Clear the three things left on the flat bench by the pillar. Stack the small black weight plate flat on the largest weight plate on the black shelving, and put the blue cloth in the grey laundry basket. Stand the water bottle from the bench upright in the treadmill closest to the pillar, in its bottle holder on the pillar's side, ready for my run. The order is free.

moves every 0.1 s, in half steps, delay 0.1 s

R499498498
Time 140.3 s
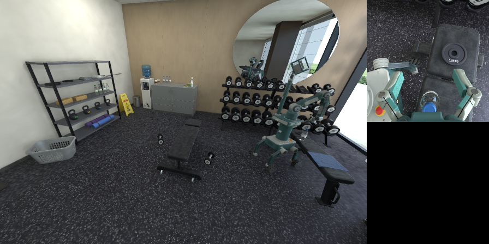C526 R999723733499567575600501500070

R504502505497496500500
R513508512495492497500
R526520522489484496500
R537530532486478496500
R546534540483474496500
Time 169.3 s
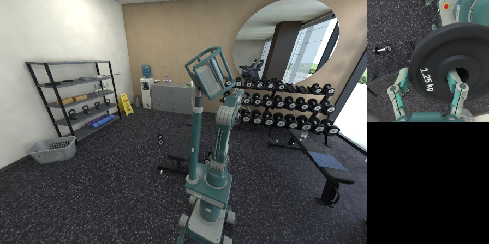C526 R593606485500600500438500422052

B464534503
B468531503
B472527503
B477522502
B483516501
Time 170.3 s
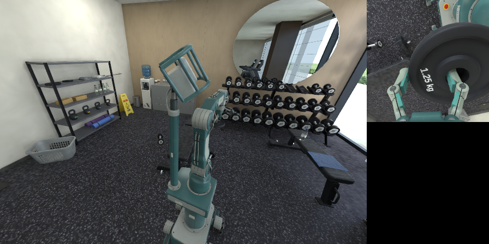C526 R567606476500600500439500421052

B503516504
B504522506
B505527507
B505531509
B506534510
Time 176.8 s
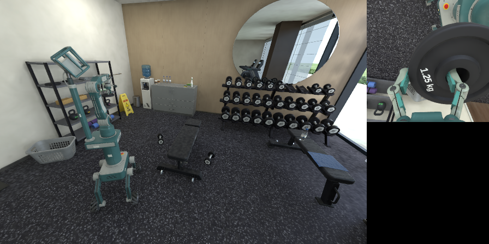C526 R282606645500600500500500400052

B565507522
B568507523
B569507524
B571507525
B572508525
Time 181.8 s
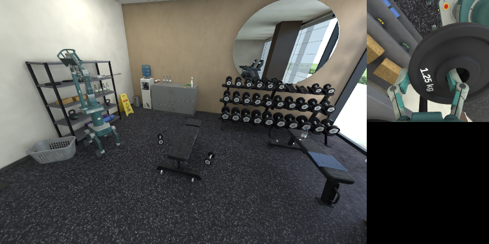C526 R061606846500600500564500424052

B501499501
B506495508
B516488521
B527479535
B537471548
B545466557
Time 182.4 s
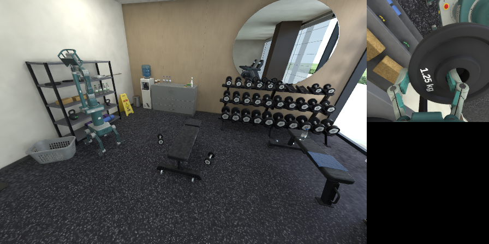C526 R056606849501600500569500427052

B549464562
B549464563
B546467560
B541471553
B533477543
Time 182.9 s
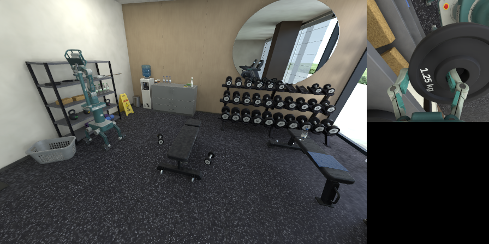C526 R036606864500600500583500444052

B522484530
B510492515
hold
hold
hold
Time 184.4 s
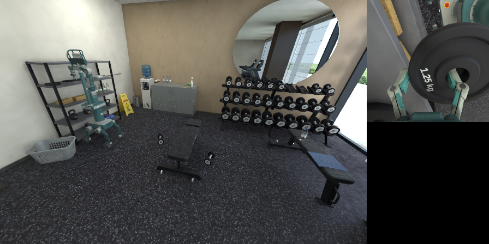C526 R022606866501600500587500451052

R426492464499510497500
R424492464498510499500
R425490466498508499500
R431490468498508499500
R445490476498506499500
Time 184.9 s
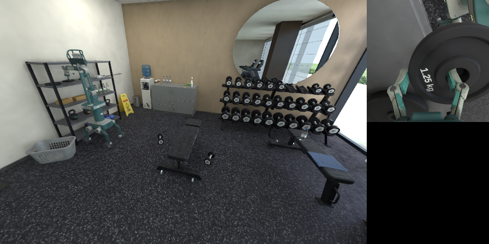C526 R002606857501600500583500444052

R464490483498504499500
R484490492
hold
hold
hold
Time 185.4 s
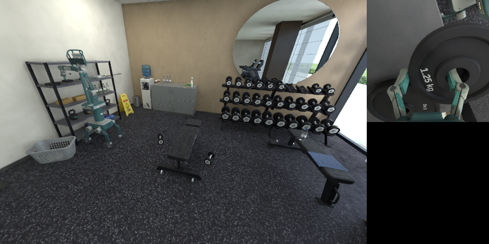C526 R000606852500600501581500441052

hold
R505490504
R507490505
hold
hold
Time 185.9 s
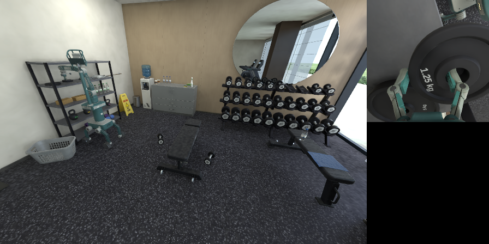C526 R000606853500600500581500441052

hold
R485490495497506497500
R462492488497510497500
R437494481499514497500
R420494475498518499500
R407494470498520499500
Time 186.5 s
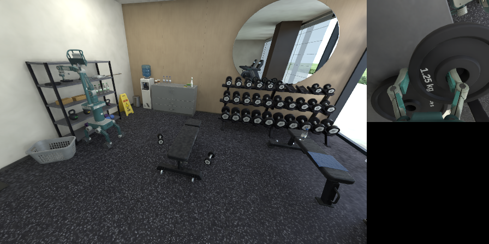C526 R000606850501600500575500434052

R407494470498520499500
R418494474498518499500
R430496476498516499500
R441494481498514499500
R450494486498512499500
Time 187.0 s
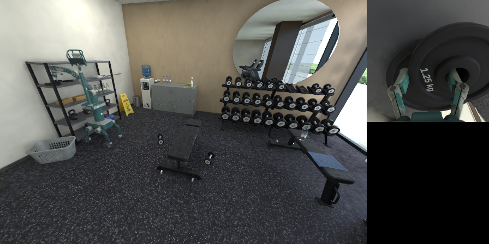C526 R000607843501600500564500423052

R454494487498510499500
R455496488498510499500
R467502490498508499500
R483506494
R497500497496502499500
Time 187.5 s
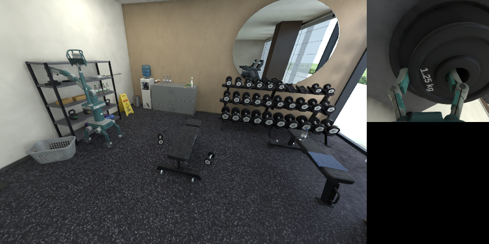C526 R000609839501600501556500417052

hold
hold
hold
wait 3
R508490501
hold
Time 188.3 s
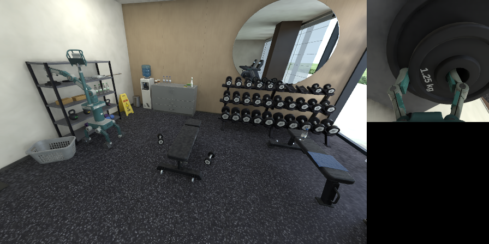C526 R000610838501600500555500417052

hold
hold
R504494501
R503498503
R503502503
R506500502
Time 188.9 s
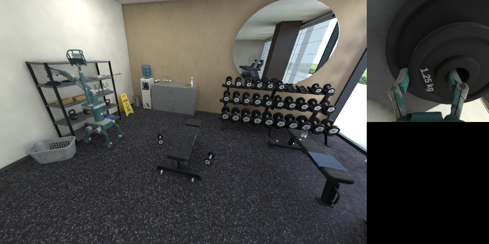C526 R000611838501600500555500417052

R506502502
R506502502
R506502502
R506500500
R504506501496500499500
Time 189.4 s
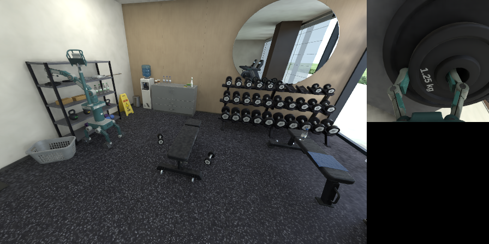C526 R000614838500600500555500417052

R504490501
hold
hold
hold
hold
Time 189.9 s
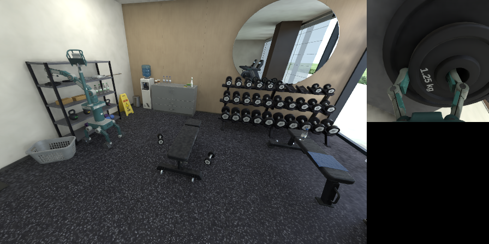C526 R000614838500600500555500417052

hold
R506492502
R506494502
R506496502
hold
hold
R504490501
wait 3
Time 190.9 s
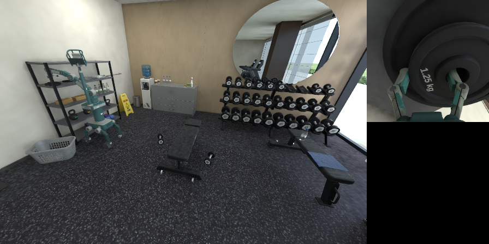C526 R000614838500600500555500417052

R506496502500500500514
hold
hold
hold
hold
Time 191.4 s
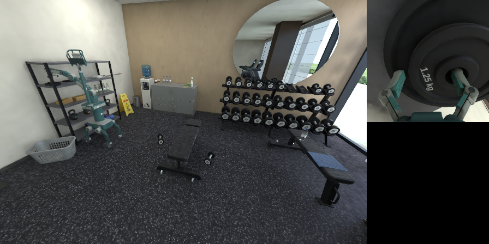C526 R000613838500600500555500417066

R504488501
R506472502
R522466510500496500500
R542472524501494498500
R567480537503490499500
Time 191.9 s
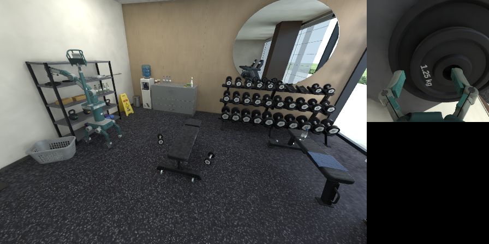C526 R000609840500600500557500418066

R587490549503488497500
R598494553503486497500
R598496553504484495500
R596496552504484495500
R596496552504486495500
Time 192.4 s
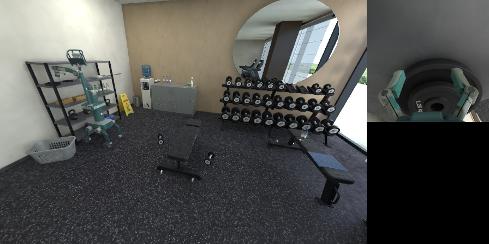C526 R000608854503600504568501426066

R598496553504486495500
R596496552504486495500
R595496554504484495500
R595496554504484495500
R595494556508484495500
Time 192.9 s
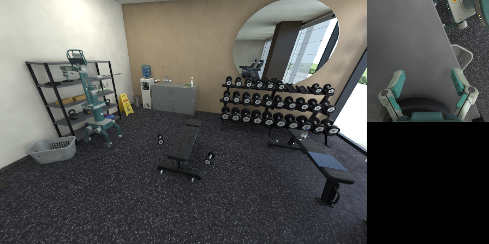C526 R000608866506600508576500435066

R593494555513482494500
R584494556518480492500
R572494554523478489500
R553492547528478489500
R539492540529478491500
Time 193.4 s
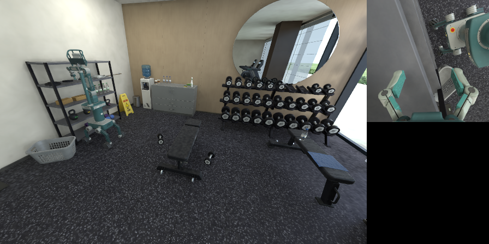C526 R020607881510596524587503451066

R531492537529480491500
R527492536529480491500
R527492536529480489500
R527492536529480491503
R528494534529480491500
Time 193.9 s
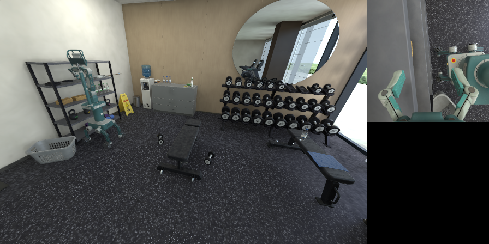C526 R028606890511585551595506469066

R528492534529480491500
R528492534529480491500
R528492534529480491500
R526494533527482491500
R525494530524482492500
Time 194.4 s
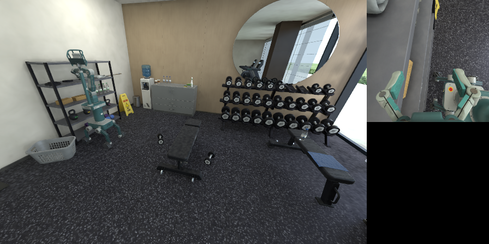C526 R035605899506568573599504489069

R519494524519486494500
R515494516514490497500
R507496509510494497500
hold
hold
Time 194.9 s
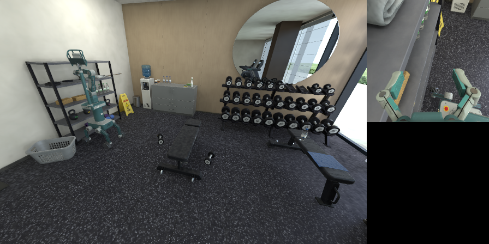C526 R038604904501557582600500499069

R501498503
hold
B496499500
B486496499
B473493497
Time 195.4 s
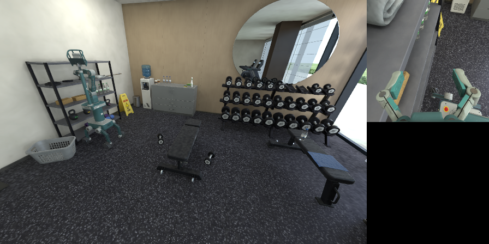C526 R039604904501557582600500499069

B462489496
B453486495
B446485495
B440484494
B437483493
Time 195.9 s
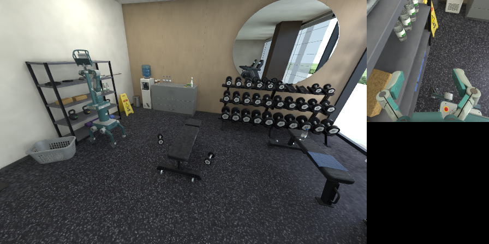C526 R069604905503557582600500497069

B437483493
B439483494
B444485495
B450486495
B458489495
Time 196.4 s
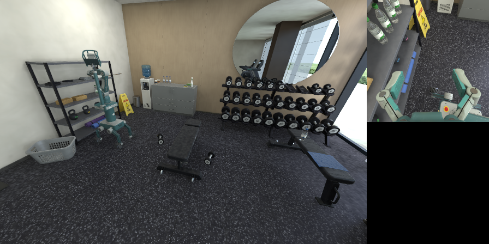C526 R103604905504557582600500495069

B469491497
B480494498
B491498499
R499498497 B498501500
B500505502
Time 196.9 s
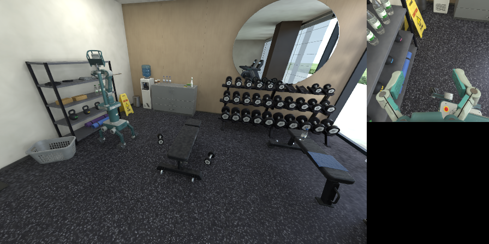C526 R114604905505557582600500494069

B499508504
B498511505
B497515507
B496518508
B495522510
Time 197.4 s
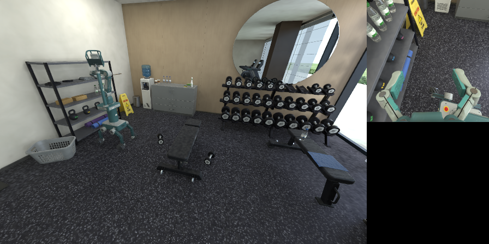C526 R111604899503557582600500496069

B495524511
B494528513
B494531515
B493534516
B493537517
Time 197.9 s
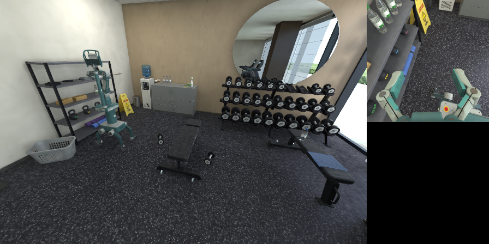C526 R107604881500557582600500501069

B492540519
B491543520
B490546521
B490549523
B489551524
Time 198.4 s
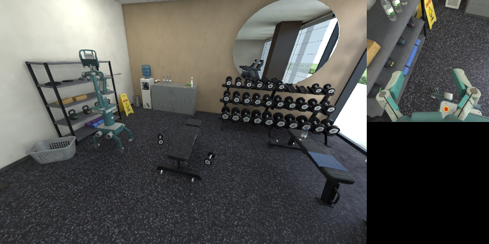C526 R101604849493557582600500509069

B489553525
B488555525
B488558527
B487560528
B486562529
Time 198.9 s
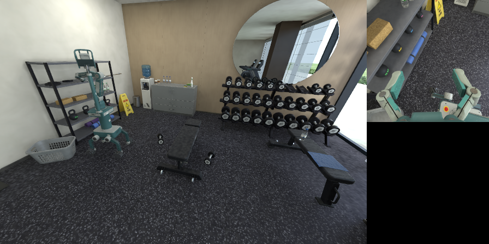C526 R098604816486557581598500518069

B486564530
B486566531
B486567531
B485568532
B484570533
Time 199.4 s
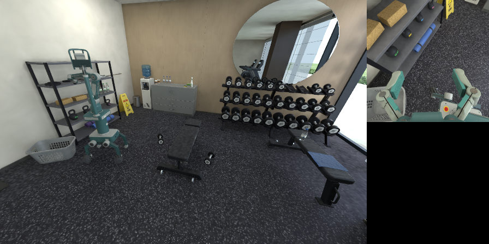C526 R098604771477557579596500529069

B484571533
B484572533
B484573534
B484575535
B483575535
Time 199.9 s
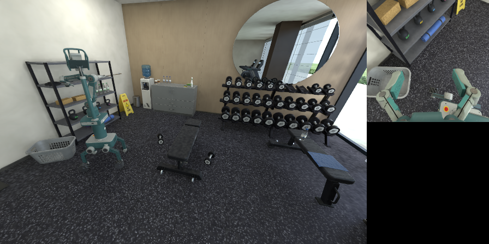C526 R105604723467557575591500541069

B483576536
B483576536
B483576535
B483575535
B483575536
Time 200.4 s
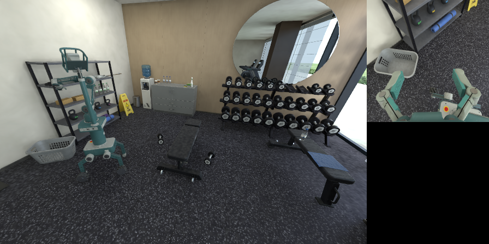C526 R118604673457557570585500552069

B484575535
B484575535
B484575535
B483574534
B483573534
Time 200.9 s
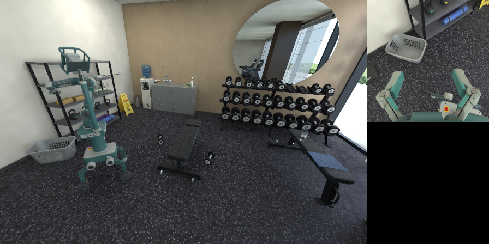C526 R137604626448557564577500563069

B484571533
B485570533
B485569532
B485568532
B486566531
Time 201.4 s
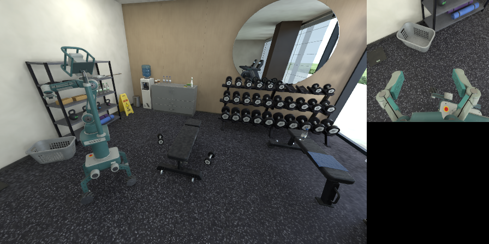C526 R161604585441557557569500572069

B486564530
B486562529
B487560528
B488558527
B488556526
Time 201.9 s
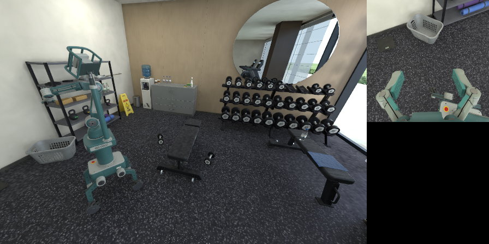C526 R186604551435557550561500579069

B489554525
B489551524
B490548523
B490546522
B491543520
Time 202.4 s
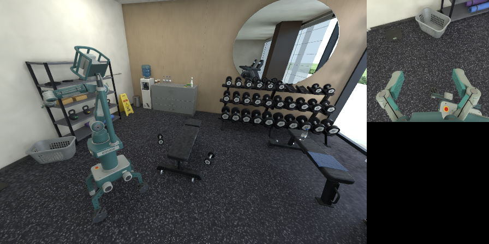C526 R210604525431557544553500585069

B492541519
B493538517
B493535516
B493531515
B494528514
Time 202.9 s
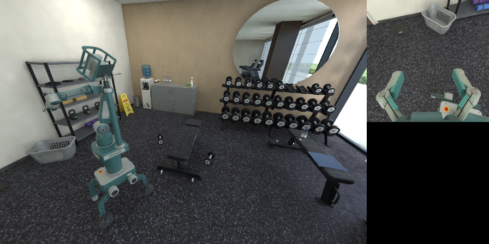C526 R230604506428557539547500588069

B495525512
B496522510
B496519508
B497516507
B498512506
